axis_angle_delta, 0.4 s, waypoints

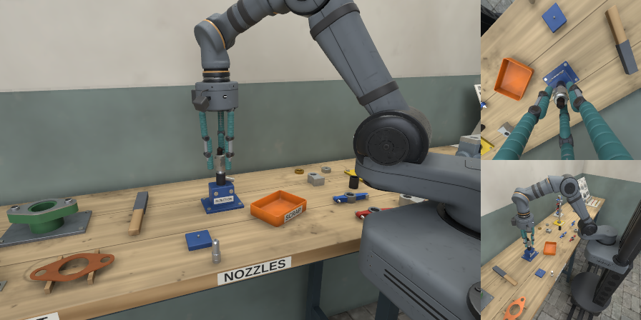R 500 306 120, -1 0 -100, -8 100 0, 36. Base. Camera -161 481 354, 90 -31 -32, -33 -94 -2

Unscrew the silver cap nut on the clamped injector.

position: 0.0 0.0 0.0; rotation: -0.01 0.00 -1.00 49.8
base: 0.0 0.0 0.0
